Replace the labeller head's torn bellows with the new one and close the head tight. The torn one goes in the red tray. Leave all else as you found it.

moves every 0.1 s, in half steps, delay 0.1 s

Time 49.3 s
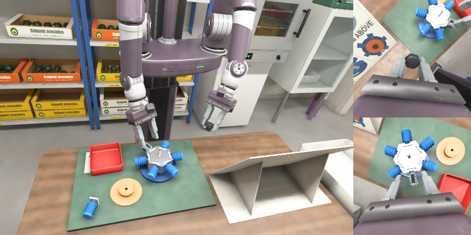C537 R491638392532589469429501429050e471519419 L545625405472590466423500564036e558514459

R500518503
R499536504497500500500
R499544504
R499542504
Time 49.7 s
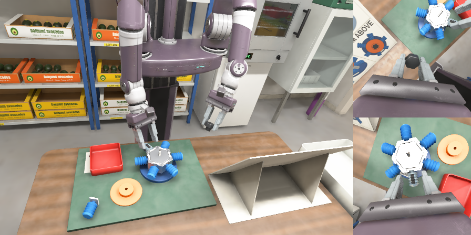C537 R491645392532589468430500429050e472525417 L545625405472590466423500564036e558514459

R499534504500500500500
R499524504
R500512503
hold
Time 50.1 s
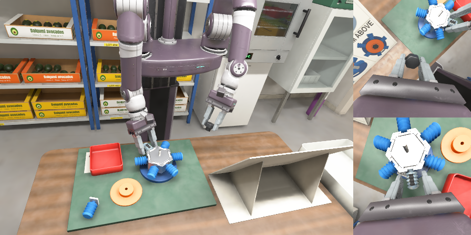C537 R491651392532589468430500429050e472531415 L545625405472590466423500564036e558514459

hold
R500496500500500500460
R500498500500500500460
R500498503500500500467
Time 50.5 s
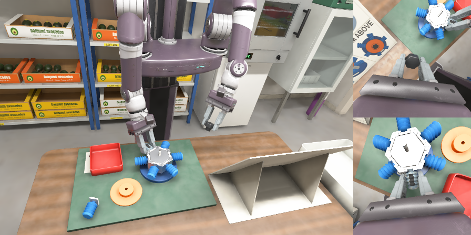C537 R491650392532589468429500429029e472531415 L545625405472590466423500564036e558514459

hold
hold
R500490503498500499500
R502484501497500498500
